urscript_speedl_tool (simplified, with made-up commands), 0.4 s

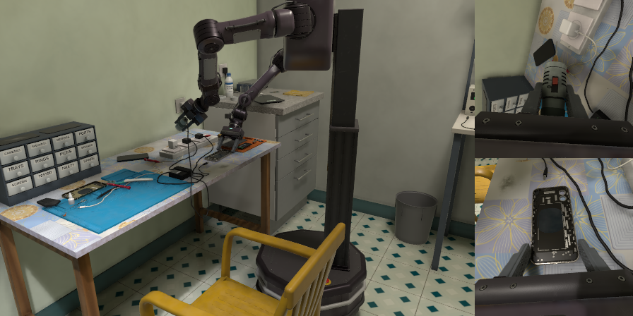R -71 586 1812, -36 70 -61, -86 0 51, 76. L -262 413 1646, -69 66 29, 65 74 -13, 34. Base. Camera 603, -1 33 94, 100 2 0

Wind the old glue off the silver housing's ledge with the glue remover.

right: speedl(in_tool([0.000, 0.000, 0.000, 0.00, 0.00, 0.00]), a=5)
right: rq_move(96)
left: speedl(in_tool([0.114, 0.108, -0.057, -0.41, 0.12, 0.75]), a=5)
left: rq_move(255)
set_base([0.000, 0.000, 0.000])
